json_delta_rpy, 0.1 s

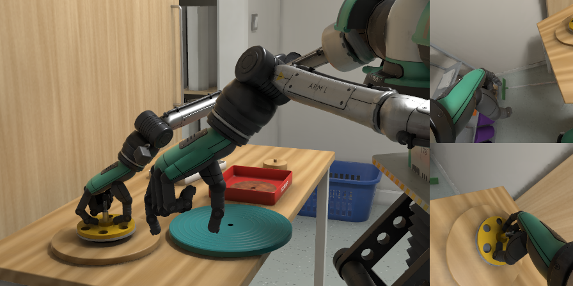R 583 -208 836, -1 0 -100, 100 2 -1, 16, tips 17 25 107, 18 67 108, 6 45 61, -10 43 56, -22 41 51. L 421 199 1000, 0 0 -100, -100 0 0, 40, tips 15 -9 124, 15 -85 126, 6 -44 74, -10 -40 66, -21 -39 60. Base. Camera 416 922 1292, -5 -97 -25, -100 5 -1

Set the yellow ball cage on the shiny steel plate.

{"right": {"position": {"x": 0.1, "y": 0.2, "z": 4.5}, "grip": 0.21, "thumb": {"thumb_x": -0.5, "thumb_y": -1.2, "thumb_z": 0.0}, "index": {"index_x": -0.4, "index_y": 1.3, "index_z": -0.4}}}
